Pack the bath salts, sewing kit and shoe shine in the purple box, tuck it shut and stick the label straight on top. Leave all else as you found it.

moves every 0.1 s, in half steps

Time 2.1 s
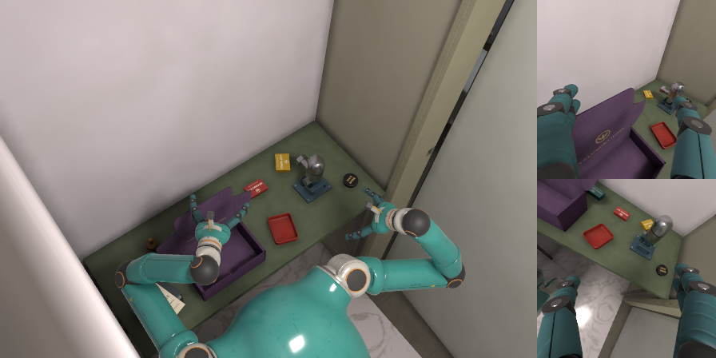C558 R576857448453573550542468585126t500425646i512574647m488574647e643878412 L476833441510529595599499490126t500575645i512426647m488426647e416865400

hold
R500496500 L500496500e494488494
R500486500e497492520 L502484498e477464483
R500474498e495482534 L502470498e471442473
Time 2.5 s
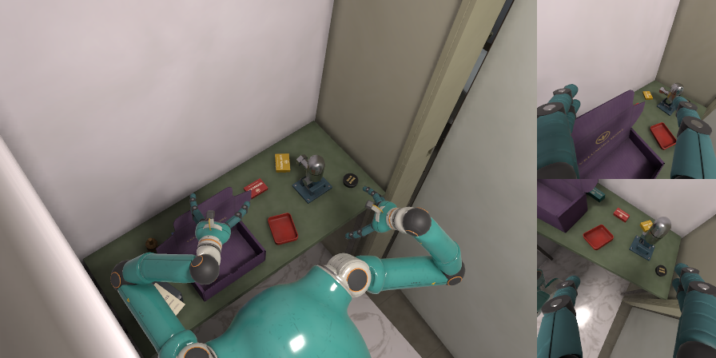C558 R576854448453573550542468585126t500425646i512574647m488574647e643877413 L477830440510528595599499490126t500575645i512426647m488426647e414861398

R500462500e495470534 L500460498e471432469
R502450500502500500500e495456534 L500450498502500502500e475424467
R502440498e495446538 L502440498e481418469
R500500498e500502496 L500502500500500500500
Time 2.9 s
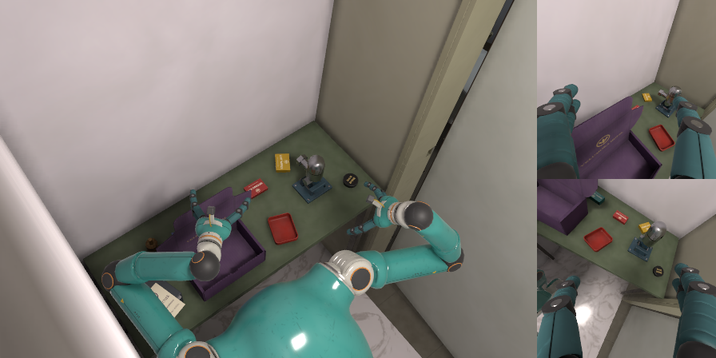C558 R576849448454574549541468586126t500425646i512574647m488574647e642871422 L477826440510529595599499490126t500575645i512426647m488426647e410852394

Re505506474 L500492498
hold
hold
hold
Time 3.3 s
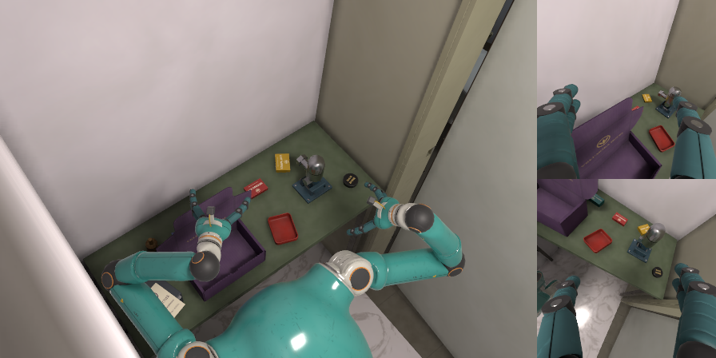C558 R577849448453572551542467585126t500425646i512574647m488574647e642872418 L477825440510528595599499490126t500575645i512426647m488426647e410851394

R486496494494496508500t500504500i500496500m500496500e504498488
R472492489489492520500t500512500i500488500m500488500e505498472
R455484481483488533500e501502480
R443474474477486543500t500510499i500489499m500489499e498512496
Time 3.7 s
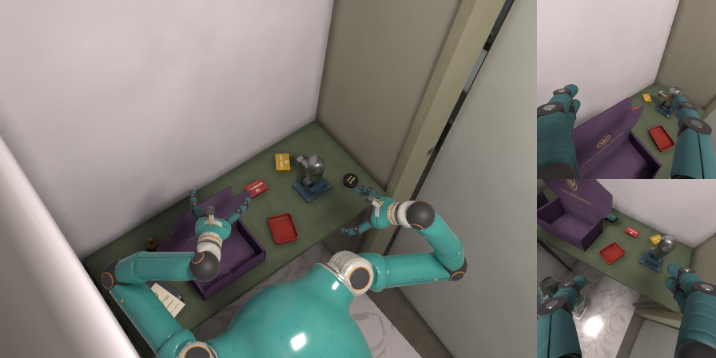C558 R569846444438567540540484590109t500436646i512562647m488562647e643872415 L477825440510528595599499490126t500575645i512426647m488426647e410851394

R435462466470482551500t500507499i500491499m500491499e493520516
R435452458464480557500t500506500i500496500m500496500e487526524
R442440454458478557500t500503500
R454432451454476556500t500503502i500493501m500493501
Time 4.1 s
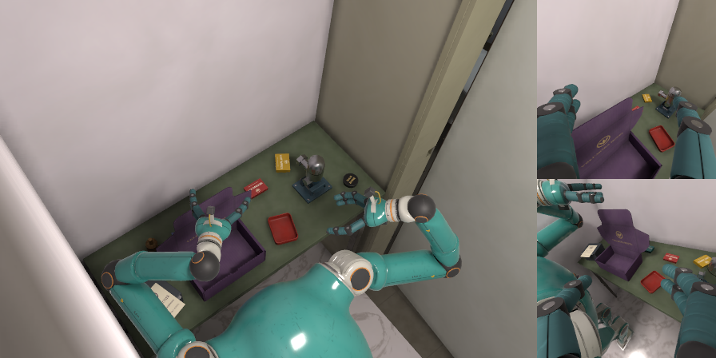C558 R555834434410543512524526594097t500442646i512557647m488557647e641876419 L477825440510528595599499490126t500575645i512426647m488426647e410851394

R468426453450476554500t500498500i500497500m500497500
R481422459448476552500t500502500i500500499m500500499
R493418466445474548500t500512500i500492500m500492500e492518504
R503416472443472544500t500503500i500501500m500501500e494516504
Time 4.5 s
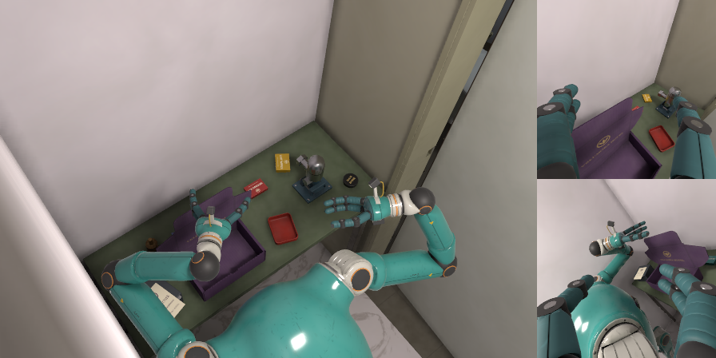C558 R551816425402506483491565576085t500448646i512551647m488551647e639879421 L477825440510528595599499490126t500575645i512426647m488426647e410851394

R513414480441472542500t500500499i500501500m500501500
R524414487441470540500
R532416499443468538500
R538418509443466536500t500499500
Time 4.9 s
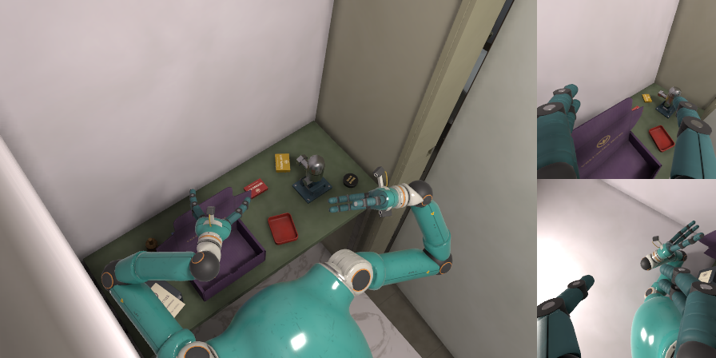C558 R556798423409472469460582541091t500446645i512553647m488553647e637883424 L477825440510528595599499490126t500575645i512426647m488426647e410851394

R545420521445466536500
R549424532445468538500e483518523
R552432546445468536500e481520525
R550440556447468534500e477520531
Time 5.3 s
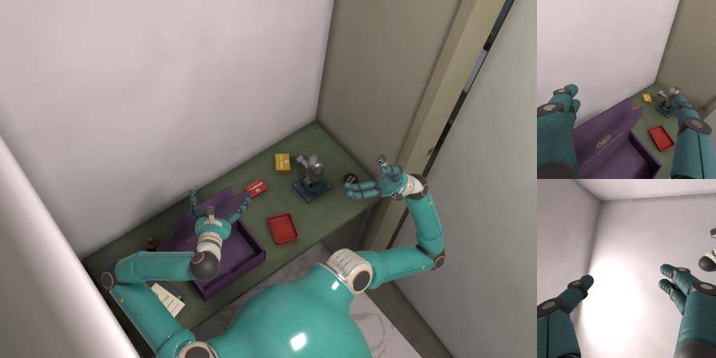C558 R569779431433432469432572487092t500445645i512554647m488554647e634886429 L477825440510528595599500490126t500575645i512426647m488426647e410851394

R548448566449468532500e475520533
R544458577449468528500
R539468585447468526500
R531476589447468524500
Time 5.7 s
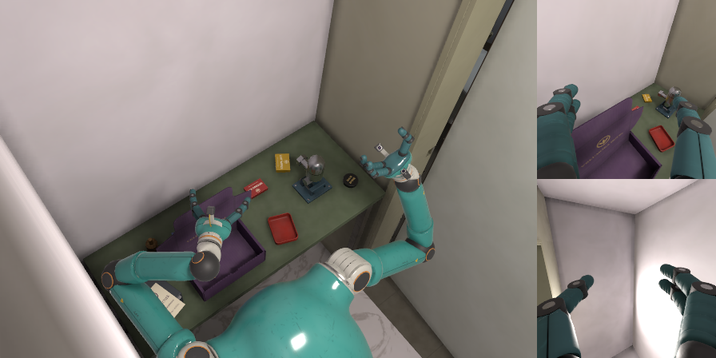C558 R577770447453413484428548451092t500445645i512554647m488554647e628890436 L477825440510528595599499490126t500575645i512426647m488426647e410851394

R523486595447468520500
R515496598447468518500
R507506598446466516500
R499514596446462516500
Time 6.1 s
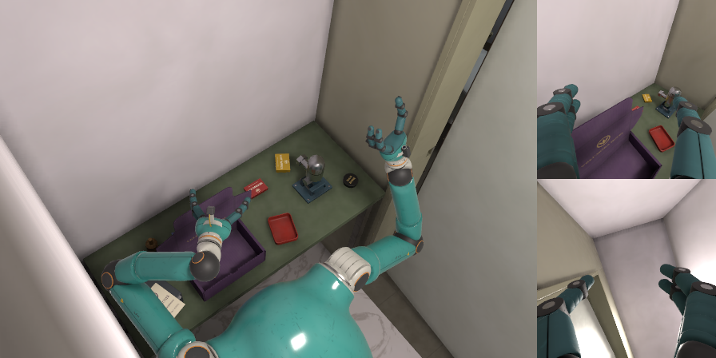C558 R581769469466407511440512421092t500445645i512554647m488554647e621894444 L477825440510528595599499490126t500575645i512426647m488426647e410851394

R489522596446460514500
R479528593446460512500
R471534589446458512500
R465540583446456512500
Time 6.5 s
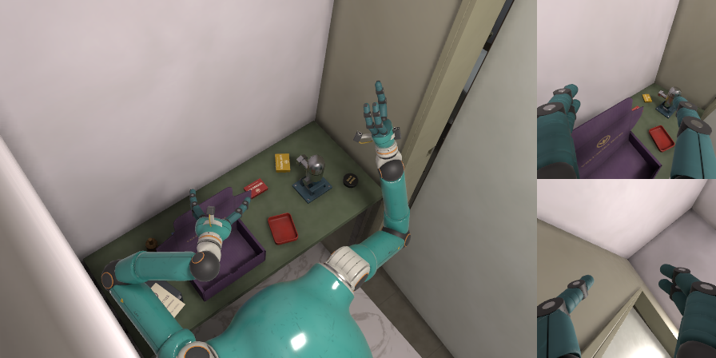C558 R577775490467414538468472409092t500445645i512554647m488554647e613897451 L477825440510528595599500490126t500575645i512426647m488426647e410851394

R456546577446454512500
R450548572446452512500
R444552562444452512500e473504521
R440558554442450512500e473504519
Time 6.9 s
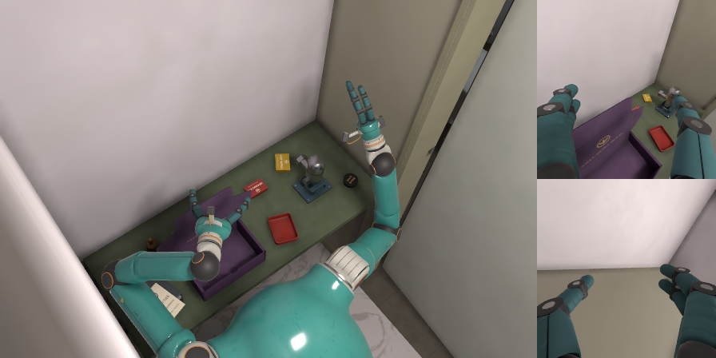C558 R566787506457430558503435424092t500445645i512554647m488554647e606899455 L477825440510528595599500490126t500575645i512426647m488426647e410851394

R435560544442450514500e478504515
R433560536442452514500
R433560528440454514500
R433562520440456514500
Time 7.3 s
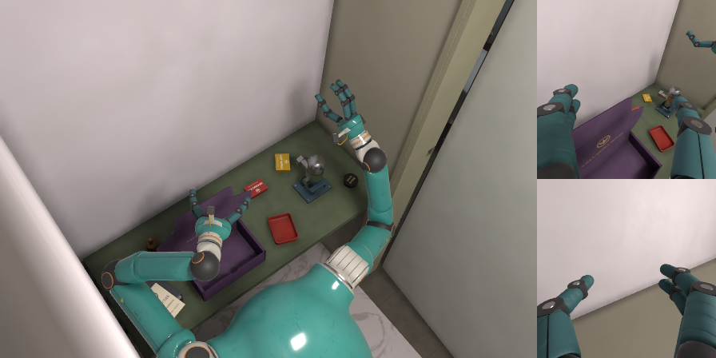C558 R550802515439455566536411472092t500445645i512554647m488554647e602900458 L477825440510528595599499490126t500575645i512426647m488426647e410851394

R432562510440458514500
R432562504436458514500
R434562496434460512500
R436562490436462510500
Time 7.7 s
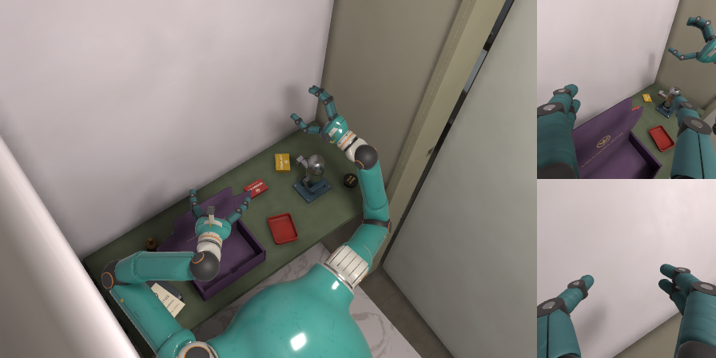C558 R536815516425476562545413521092t500445645i512554647m488554647e599899460 L477825440510528595599499490126t500575645i512426647m488426647e410851394

R437564484436466508500
R439564476436468502500
R439566466442468494500
R441568460448468488500
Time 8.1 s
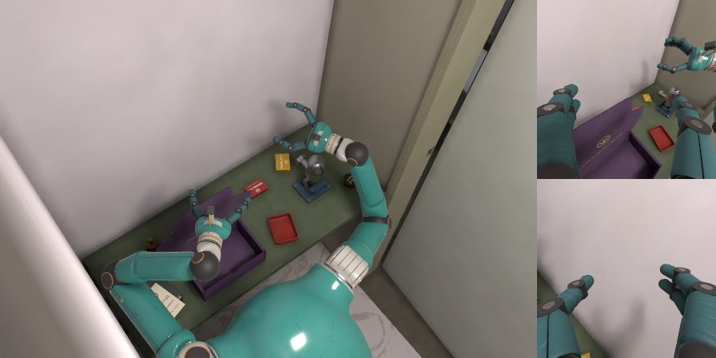C558 R521832509410504544533439572092t500445645i512554647m488554647e599897462 L477825440510528595599499490126t500575645i512426647m488426647e410851394

R446566452450468486500e498488510
R448562444452468486500
R448548434452466488500
R448534428450466490500
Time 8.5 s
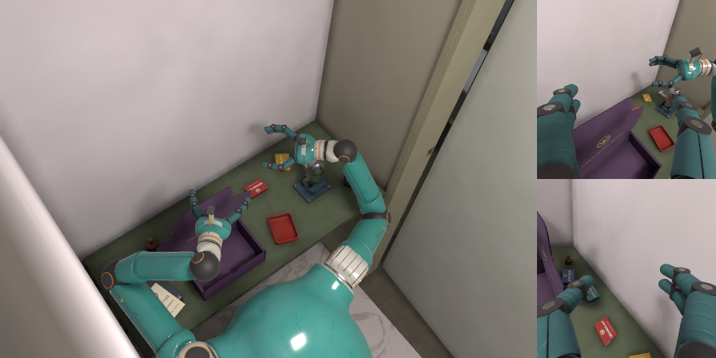C558 R510844497405523520511465593092t500445645i512554647m488554647e598895464 L477825440510528595599499490126t500575645i512426647m488426647e410851394

R456520429454468491500
R464510439462472495500
R475504455472480497500
R483502469482486497500
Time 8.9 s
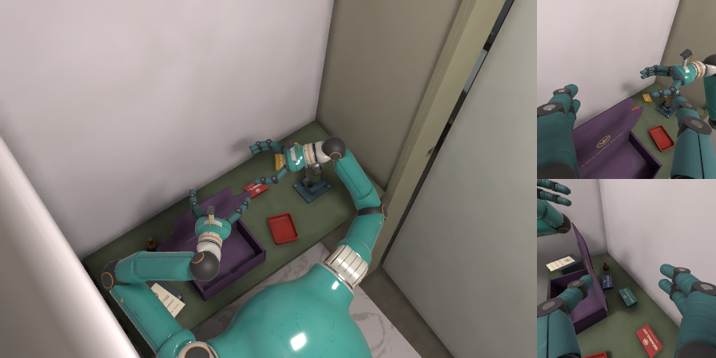C558 R502848482405530491490496599092t500445645i512554647m488554647e595892468 L477825440510528595599499490126t500575645i512426647m488426647e410851394

R491500484492492498500
hold
R500500500
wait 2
B496495506
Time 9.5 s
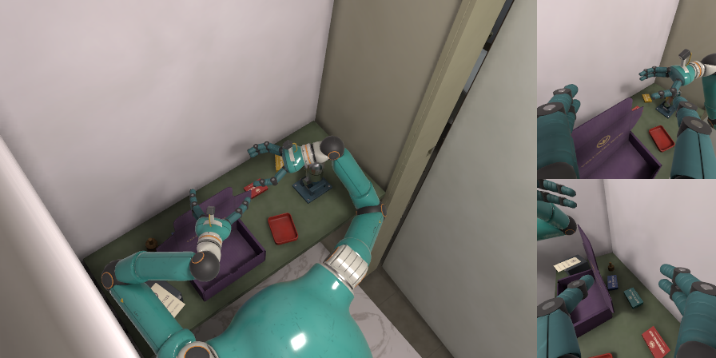C558 R501848481405530488487498599092t500445645i512554647m488554647e594892468 L477825440510528595599499490126t500575645i512426647m488426647e410851394

B490487517
B484479529
L504498496500500500500 B480473537
B479471539
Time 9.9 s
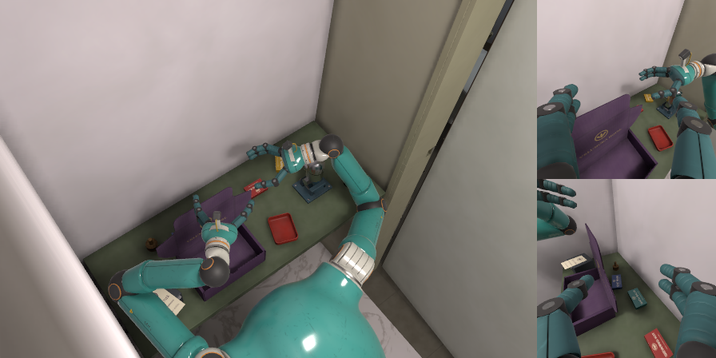C558 R501847479406530481480498598092t500445645i512554647m488554647e595892473 L480825436503528596600499497126t500575645i512426647m488426647e418852385

B480473537
B484478530
L498500500 B489485520
B496494509
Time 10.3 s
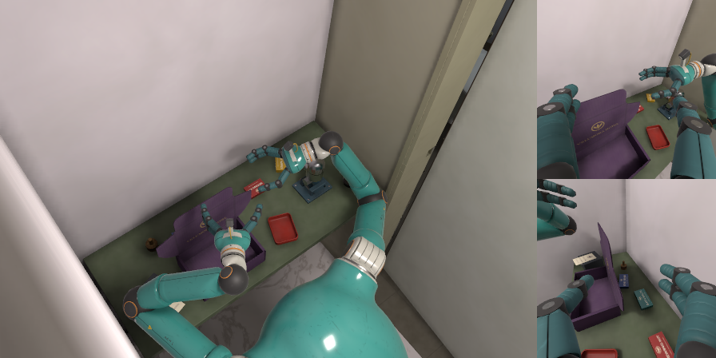C558 R502847476408530473471498596092t500445645i512554647m488554647e596892479 L486825432494528596600499506126t500575645i512426647m488426647e427852376

hold
hold
hold
hold
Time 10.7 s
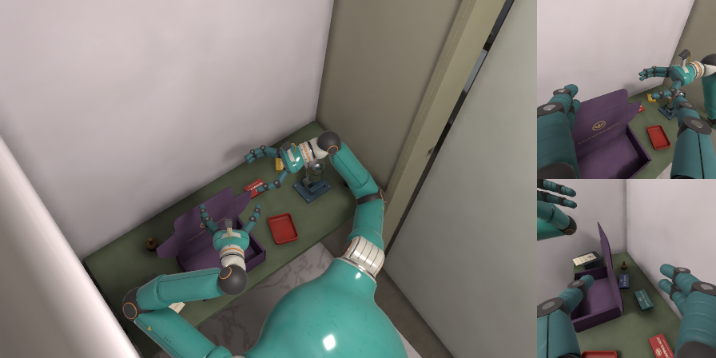C558 R501848476409530472470498595092t500445645i512554647m488554647e595892480 L485825432494528596600499507126t500575645i512426647m488426647e427852375

hold
hold
hold
hold
L514498504500508498500t500496500i500504500m500504500e496494494
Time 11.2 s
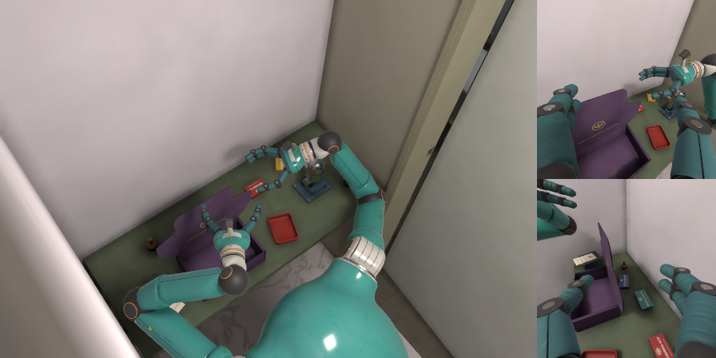C558 R502848476409530472470498595092t500445645i512554647m488554647e596892480 L485825432494528596600499507126t500575645i512426647m488426647e427852375

L530496507500518496500t500488500i500512500m500512500e490488486
L548492510498528492500t500488500i500512500m500512500
L564488510498538490500t500490500i500511500m500511500
L580486505493548484500t500493500i500511500m500511500
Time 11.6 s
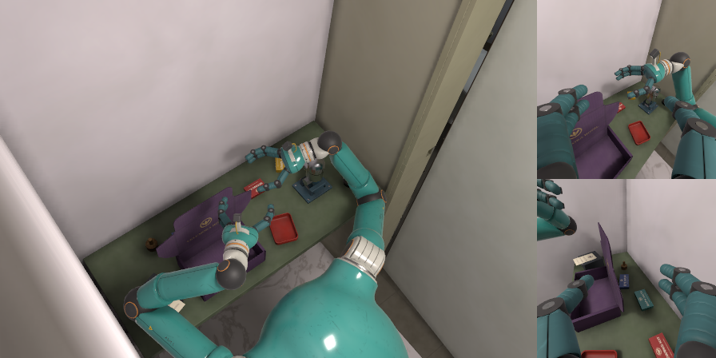C558 R502848476409530472470498595092t500445645i512554647m488554647e596892480 L498823434519530594598493482104t500562646i512440647m488440647e428852376

L584490499485554480500t500494500i500511500m500511500
L568506488469550481500t500494500i500511500m500511500
L549526476454542485500t500494500i500511500m500511500
L533534465444534488500t500493500i500511500m500511500
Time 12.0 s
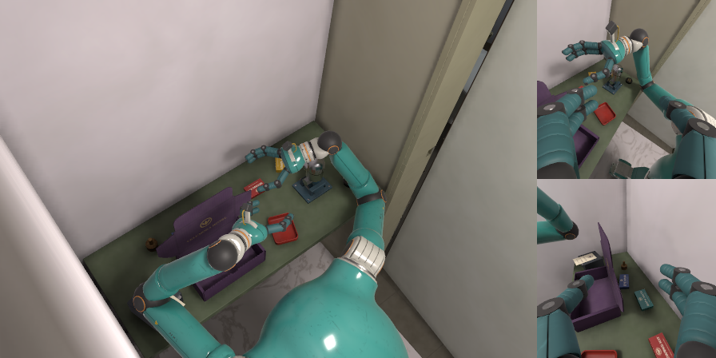C558 R502848476409530472470498595092t500445645i512554647m488554647e596892480 L512826430553547570585471455084t500554646i512453647m488453647e432855381

L525536453438530490500t500492500i500511500m500511500e519498519
L514528440434528490500t500491500i500512500m500512500e519494517
L506516432432524490500t500491500i500512500m500512500e512496514
L500496426432520486500t500491500i500511500m500511500
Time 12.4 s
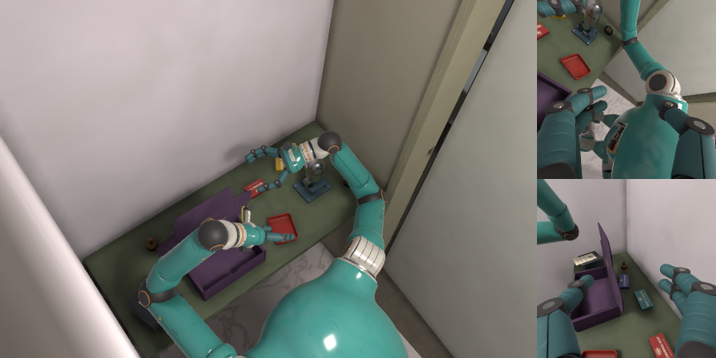C558 R502848476409530472470498595092t500445645i512554647m488554647e596892480 L515831415568567529573443462060t500544646i512467647m488467647e436855385

L496478428431514480500t500492500i500505500m500505500
L496458430429510476500t500489500i500504500m500504500
L498444434429506474500t500489500
L502430442429502472500t500494499i500507499m500507499
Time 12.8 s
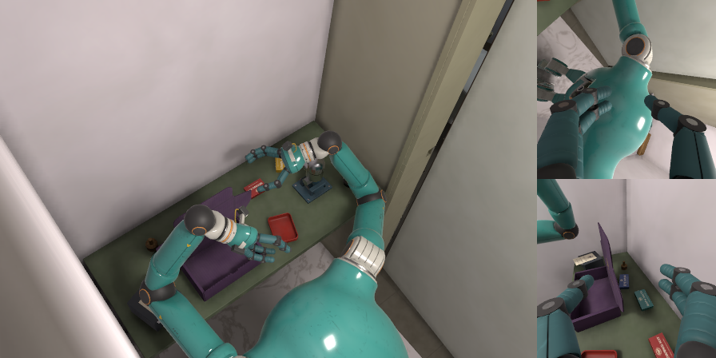C558 R502848476409530472470498595092t500445645i512554647m488554647e596892480 L515821399581558490558418496043t500532646i512472647m488472647e436853385

L504422450429498472500t500497500i500501500m500501500
L505416466431494472500t500498500
L505410482431490472500t500498500
L504406500433488472500
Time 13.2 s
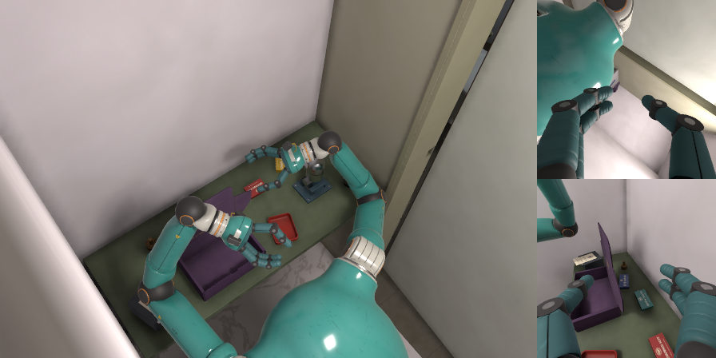C558 R502848476409530472470498595092t500445645i512554647m488554647e596892480 L516801392592529472539419543040t500530646i512473647m488473647e436850385

L502404514433484472500
L503408524433484472500
L501410530435486472500
L497410538437488470500
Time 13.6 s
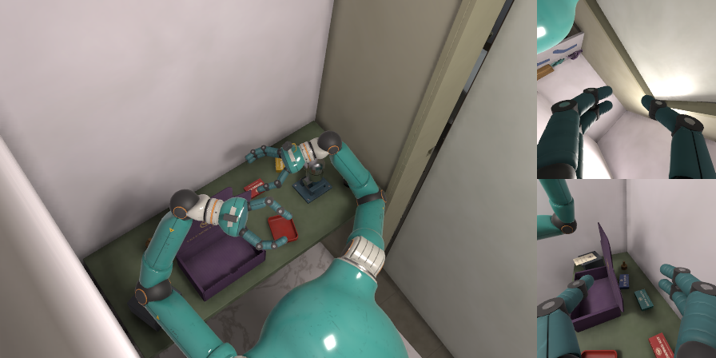C558 R502848476409530472470498595092t500445645i512554647m488554647e596892480 L517782397597499475520441578039t500530646i512473647m488473647e435847384

L493412542439490470500
L485416546439494468500
L479418547441496466500
L472422551441498464500
